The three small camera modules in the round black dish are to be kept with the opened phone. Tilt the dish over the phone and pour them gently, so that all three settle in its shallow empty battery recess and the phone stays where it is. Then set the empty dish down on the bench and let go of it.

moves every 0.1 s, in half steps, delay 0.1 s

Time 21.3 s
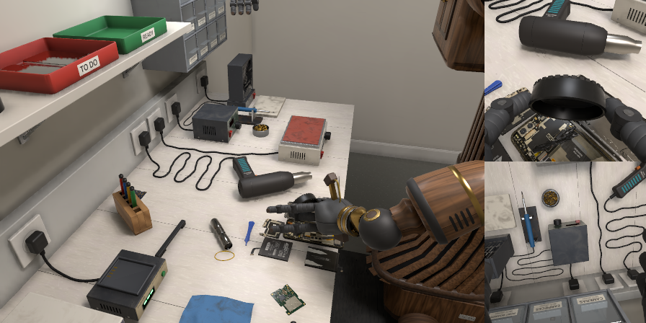C533 R502555551504599487469489406126t500425645i523574647m500574647r477574647e584518564 L534644424457546577589506546061t500542645i523397629m500463648r477397629e631569379

L495492509476500489500
L495492509476502489500
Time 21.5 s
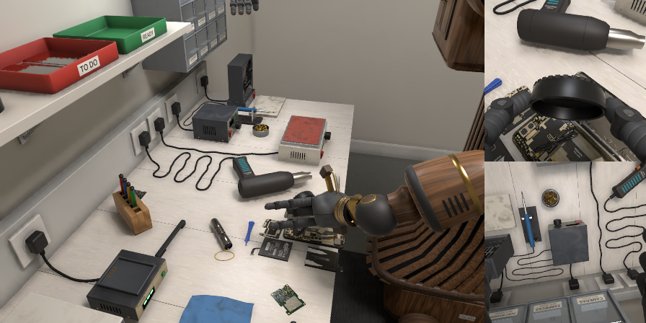C533 R502555551504599487469489406126t500425645i523574647m500574647r477574647e584518564 L534643425459555573589506545061t500542645i523397629m500463648r477397629e629564376

L495494509475502491500
L495492509476500492500
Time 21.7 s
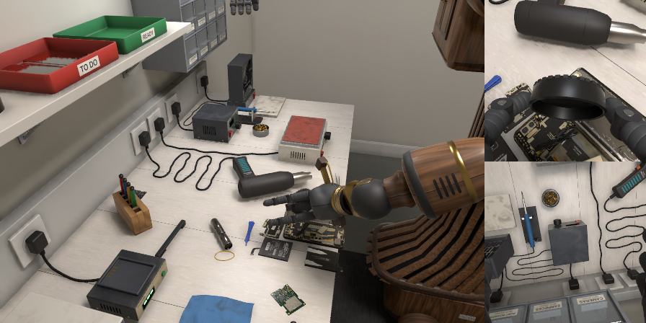C533 R502555551504599487469489406126t500425645i523574647m500574647r477574647e584518564 L533642426462563568590507544061t500542645i523397629m500463648r477397629e627560375

L497492508479500491500
L499498502488500493500
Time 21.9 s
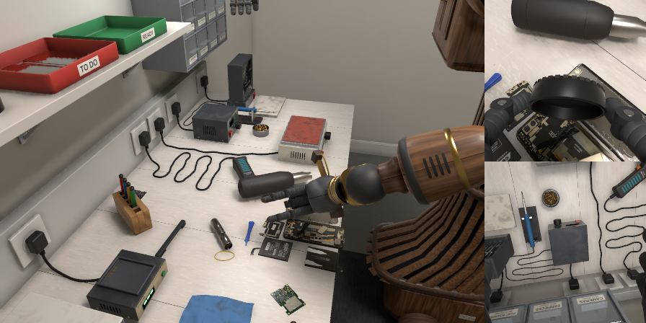C533 R502555551504599487469489406126t500425645i523574647m500574647r477574647e584518564 L533641427464570562590508543061t500542645i523397629m500463648r477397629e625556374

hold
L500502497500500500500
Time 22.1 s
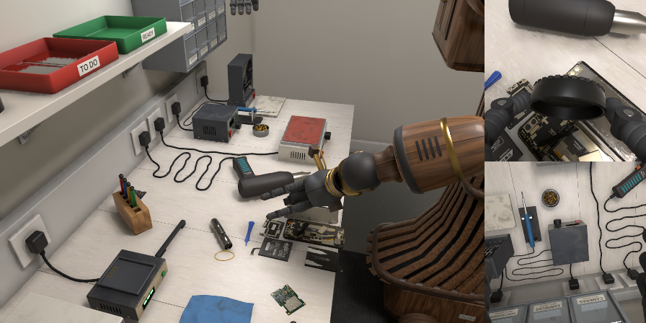C533 R502555551504599487469489406126t500425645i523574647m500574647r477574647e584518564 L533641427465573559590508543061t500542645i523397629m500463648r477397629e625556374

hold
L500504497499500502500
